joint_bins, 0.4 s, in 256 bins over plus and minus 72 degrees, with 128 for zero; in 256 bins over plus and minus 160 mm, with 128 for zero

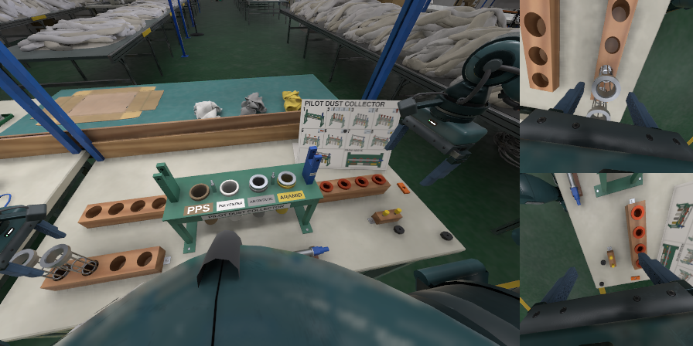R joints 89 89 -75 118 -83 102 -60, 338 -408 329, -1 0 -100, 100 0 -1, 110. L joints 113 97 -124 115 -97 81 -71, 319 459 189, 0 0 -100, -100 0 0, 76. Torso joints 432. Base. Head -10 48. Camera 107 -13 617, 66 -11 -75, -17 -99 0

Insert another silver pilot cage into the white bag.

128 128 128 128 128 128 128 255 125 127 126 127 127 123 128 176 128 128 128 128 128 128
